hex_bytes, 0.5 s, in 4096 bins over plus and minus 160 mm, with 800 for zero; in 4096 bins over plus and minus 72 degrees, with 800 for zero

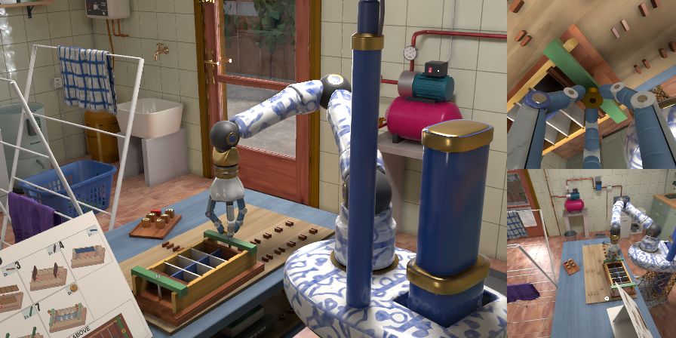R -81 668 1444, 0 100 -1, 95 0 -32, 20, tips 0 -17 145, 17 9 146, -15 9 146. Base. Camera 785, -1 33 94, 100 2 0

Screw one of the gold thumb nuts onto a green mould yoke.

802800851800800800F6B8008008007F380E800800800800800800800
